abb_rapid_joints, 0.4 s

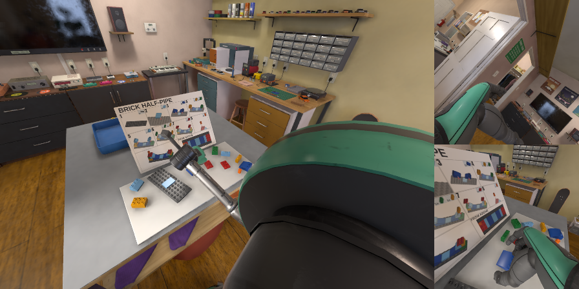R joints 1 13 3 118 -24 -90 94, 463 -376 80, 49 0 -87, 1 -100 0, 41, tips 15 8 124, 15 85 126, 6 44 74, -10 41 66, -21 39 60. L joints -24 12 80 143 95 -53 50, 281 449 425, 84 -54 -2, -53 -82 -22, 96, tips 15 12 123, 21 -106 124, 4 -106 125, -13 -107 122, -28 -104 102. Torso joints 325. Base. Head -51 36. Camera 77 -67 554, 48 -63 -62, -78 -63 4
T_ROB_R: MoveAbsJ [1.4,12.8,2.7,118.0,-24.2,-89.6,94.3], vmax, fine, tool0;
T_ROB_R: g_MoveTo 40.8;
T_ROB_R: Set_thumb [15.3,8.3,124.4];
T_ROB_R: Set_index [15.3,84.8,125.6];
T_ROB_R: Set_middle [6.5,43.5,74.4];
T_ROB_R: Set_ring [-9.5,40.5,66.5];
T_ROB_R: Set_little [-21.2,39.2,59.8];
T_ROB_L: MoveAbsJ [-23.5,11.6,80.4,143.3,94.9,-53.0,50.1], vmax, fine, tool0;
T_ROB_L: g_MoveTo 96.0;
T_ROB_L: Set_thumb [15.1,12.0,123.1];
T_ROB_L: Set_index [21.1,-105.6,124.2];
T_ROB_L: Set_middle [4.0,-106.2,125.3];
T_ROB_L: Set_ring [-12.6,-106.9,121.5];
T_ROB_L: Set_little [-28.1,-104.4,102.2];
Set_torso [325.1];
Set_base [0.0,0.0,0.0];
Set_head [-51.0,36.4];

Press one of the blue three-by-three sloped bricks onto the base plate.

T_ROB_R: MoveAbsJ [1.6,13.1,0.4,114.4,-28.0,-90.2,102.9], vmax, fine, tool0;
T_ROB_R: g_MoveTo 41.3;
T_ROB_R: Set_thumb [15.3,7.8,124.1];
T_ROB_R: Set_index [15.4,84.7,125.6];
T_ROB_R: Set_middle [6.5,43.5,74.9];
T_ROB_R: Set_ring [-9.5,40.5,66.6];
T_ROB_R: Set_little [-20.6,38.8,59.8];
T_ROB_L: MoveAbsJ [-23.5,11.6,80.5,143.2,95.0,-53.0,50.0], vmax, fine, tool0;
Set_base [-0.1,0.1,0.0];
